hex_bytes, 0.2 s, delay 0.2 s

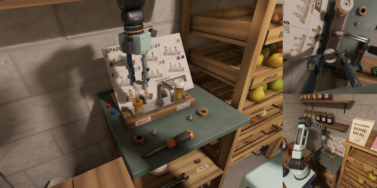R -35 298 559, -1 100 1, 81 1 -58, 47. Base. Camera 474, -4 54 84, 100 8 0

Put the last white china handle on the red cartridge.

7A47FF899800800800BA6800800800
